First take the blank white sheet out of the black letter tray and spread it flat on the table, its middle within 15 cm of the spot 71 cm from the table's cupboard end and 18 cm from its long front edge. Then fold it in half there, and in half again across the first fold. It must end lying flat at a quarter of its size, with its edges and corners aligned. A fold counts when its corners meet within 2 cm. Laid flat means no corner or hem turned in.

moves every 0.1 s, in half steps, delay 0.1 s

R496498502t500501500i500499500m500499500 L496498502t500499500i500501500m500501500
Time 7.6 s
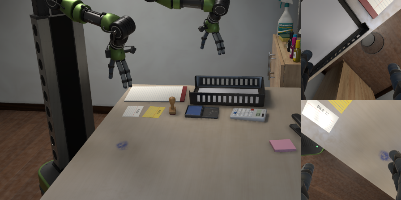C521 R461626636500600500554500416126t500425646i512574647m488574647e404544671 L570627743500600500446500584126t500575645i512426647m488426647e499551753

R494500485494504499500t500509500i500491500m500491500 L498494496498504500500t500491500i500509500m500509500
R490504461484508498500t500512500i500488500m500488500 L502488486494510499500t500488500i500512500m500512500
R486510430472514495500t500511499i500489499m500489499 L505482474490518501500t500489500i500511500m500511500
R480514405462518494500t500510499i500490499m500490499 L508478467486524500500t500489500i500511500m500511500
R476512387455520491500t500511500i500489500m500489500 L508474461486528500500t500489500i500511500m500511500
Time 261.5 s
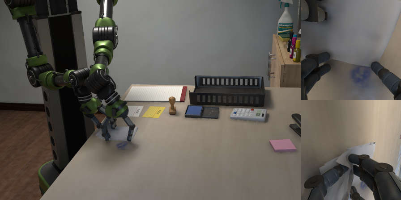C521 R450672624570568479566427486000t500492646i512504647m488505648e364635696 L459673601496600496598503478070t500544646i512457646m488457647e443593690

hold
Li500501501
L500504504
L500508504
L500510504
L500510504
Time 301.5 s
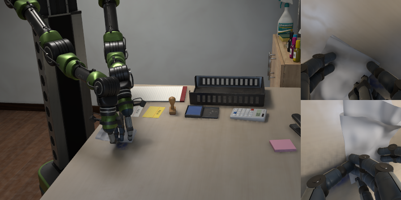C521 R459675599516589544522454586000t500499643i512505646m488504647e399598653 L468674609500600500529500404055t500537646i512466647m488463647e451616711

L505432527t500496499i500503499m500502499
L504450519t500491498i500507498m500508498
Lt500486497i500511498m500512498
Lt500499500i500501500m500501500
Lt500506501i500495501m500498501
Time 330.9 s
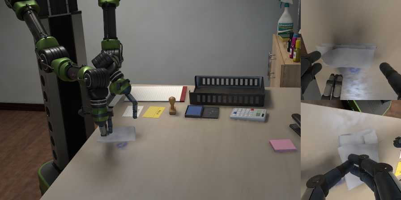C521 R449666598507588547508452588000t500497644i512504647m488504646e393606655 L460661624496591458600500490102t500560645i512441646m488441647e444630734

Rt500499500
Rm500499499
R502498502i500499499 L500498502500498502500t500495500i500505500m500503500
R510496503500504500500 L495496508501494510500t500488500i500513500m500511500
R520496502500510500500t500499500m500499500 L489492511500486520500t500488500m500511500
R528496501500512500500 L486490515501482528500t500488500i500512500m500511500
R532498502498512500500 L484490514500480532500t500488500i500512500m500511500
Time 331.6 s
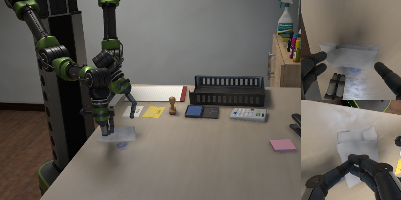C521 R451665598509588547510452587000t500497643i512503646m488504646e394605655 L459660625492590458600507495080t500549645i512452646m488451647e444629733

R536502502498512500500 L484492514500480532500t500488500i500512500m500511500
R540506500496512500500 L483492512500480532500t500488500i500512500m500512500
R538512500496510500500 L483494512500480532500t500488500i500512500m500512500
R534516500496508500500i500501500 L485496510500480532500t500488500i500512500m500512500
R526520501498506500500i500501500 L485498510500480532500t500495500i500505500m500511500
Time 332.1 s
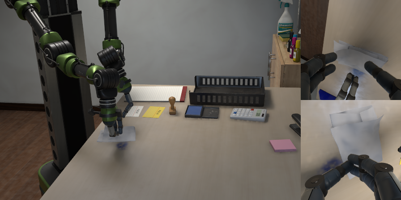C521 R459667597513589545518454587000t500496643i512503646m488504646e399599653 L455659627477586455595530510045t500531646i512470647m488468647e445629733

R520520502i500500499 L483500508500480532500t500495500i500505500m500506500
R512520503500502500500i500499500 L481502508502480532500t500498500i500501500m500501500
R506518505t500499500 L481504506502480532500t500493498i500505499m500504498
R502516504 L479506504502480532500t500498500i500501500m500503500
R500514502i500500499 L480508502501478530500t500495499i500504499m500506499
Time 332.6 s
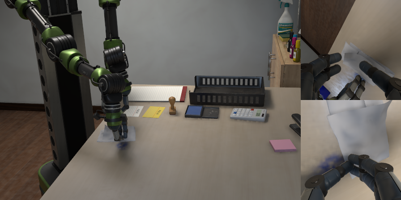C521 R463672597514589544520454586000t500496643i512504646m488504646e403593651 L451659628464580451582552524028t500522645i512477646m488477646e447630734

R500512502i500501500 L480510502501478530500t500502501i500500501m500500501
R498510502t500501500i500497499m500498499 L480512500500480532500
R498510504t500506498i500493498m500494497 L480514498500480532500
R497508506t500509496i500490496m500491496 L480516498500480532500t500502500
R498506504 L478518496500480532500m500499500
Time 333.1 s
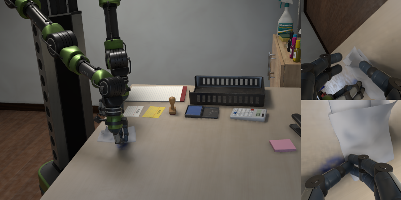C521 R463675597514589544519454586000t500498643i512503646m488503646e405588649 L447662628455570445563569536029t500523645i512477647m488478647e448630735

L478518496500480532500
L479520494500480532500
R495506506t500508497i500490496m500491496 L481518494501480530500
L487514494500486520500
L492506497
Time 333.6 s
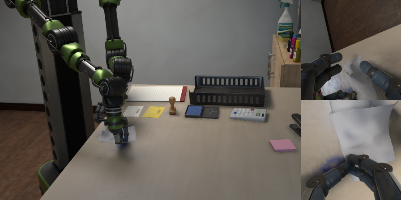C521 R464675597514589544519454586000t500499643i512503646m488503646e406584647 L442665626449559438540581544030t500524645i512477647m488477647e449631737

L498502500500498504500
hold
hold
hold
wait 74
L504500500504486504500
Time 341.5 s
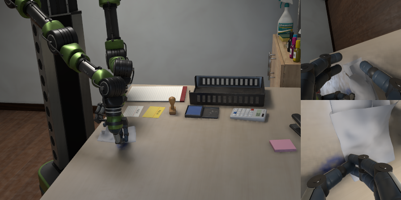C521 R464675597514589544519454587000t500499643i512503646m488503646e406585648 L442666626448557437537582544030t500524645i512477647m488477647e449631738

L508502499505474511500
L512502497506464515500
L514502498508460515500
L515502496508460515500
L513502495508460515500
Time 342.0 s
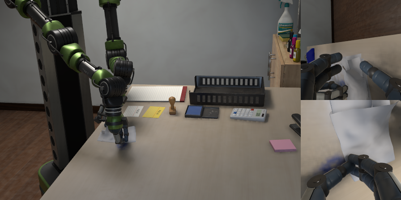C521 R464675597514589544519454587000t500499643i512503646m488503646e406585648 L444666625458556429519582554030t500524645i512477647m488477647e449632739

L513504495508460515500
L512504497508460515500
L514504498508460515500
L514502498506462515500
L510500497505474511500
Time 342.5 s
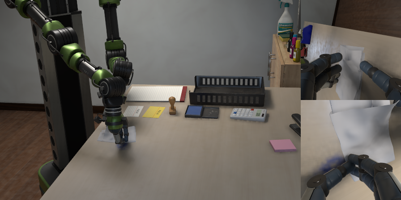C521 R464675597514589544519454587000t500499643i512503646m488503646e406585648 L448667624474557422493579561030t500524645i512477647m488477647e448632741

L504500498
hold
hold
hold
hold
hold
L500498500
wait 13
L494496495502506504500
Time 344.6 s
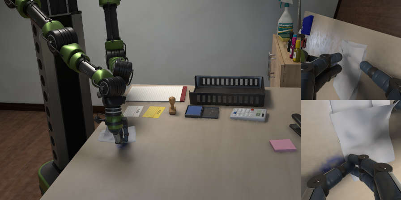C521 R464675597514589544519454587000t500499643i512503646m488503646e406585648 L449667624478557421485578561030t500524645i512477647m488477647e448632741

L489494489501514506500
L488494479503520508500
L489498475503522508500
L491498471503518508500
L493500471503512508500
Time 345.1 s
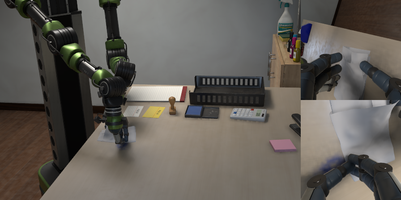C521 R464675597514589544519454587000t500499643i512503646m488503646e406585648 L446667620467557425488576564030t500524645i512477647m488477647e450630736

L500506478503504506500
L508510485503500506500
L513512493504498504500
L517512496504496504500
L518510498504496502500
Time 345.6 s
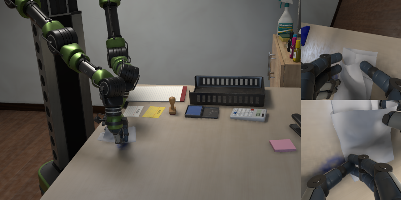C521 R464675597514589544519454587000t500499643i512503646m488503646e406585648 L447668616462557427486574566030t500524645i512477647m488477647e452627729

L518508498506496503500
hold
hold
hold
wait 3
Lt500500501
